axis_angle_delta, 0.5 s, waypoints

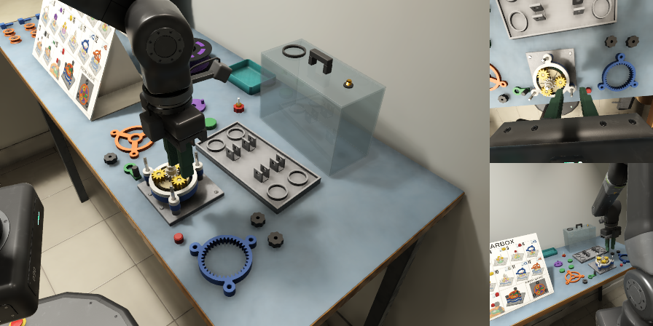R 449 -46 117, 0 -1 -100, 36 -93 1, 28. Base. Camera 407 -542 567, 22 70 -68, 95 -31 -1

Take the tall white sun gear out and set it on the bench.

position: -1.4 4.7 -0.9; rotation: 0.93 0.32 0.19 0.4
base: 0.0 0.0 0.0
